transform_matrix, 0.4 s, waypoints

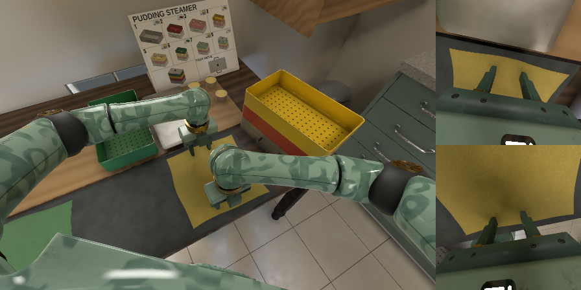R 335 32 794, 0 0 -100, 61 -80 0, 50. L 494 152 794, -1 0 -100, 61 -80 -1, 50. Base. Head 12 55. Camera 140 15 1353, 56 12 -82, 21 -98 0
right matrix: 0.795 0.606 -0.005 0.335 0.606 -0.795 -0.002 0.032 -0.005 -0.002 -1.000 0.794; gripper: 0.050
left matrix: 0.796 0.606 -0.006 0.494 0.606 -0.796 0.003 0.152 -0.003 -0.007 -1.000 0.794; gripper: 0.050
base: 0.000 0.000 0.000
head: 0.212 0.959

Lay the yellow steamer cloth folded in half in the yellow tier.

right matrix: 0.796 0.606 -0.004 0.335 0.606 -0.796 -0.001 0.032 -0.004 -0.002 -1.000 0.788
left matrix: 0.795 0.606 -0.006 0.495 0.606 -0.795 0.003 0.152 -0.003 -0.006 -1.000 0.788
head: 0.214 0.958
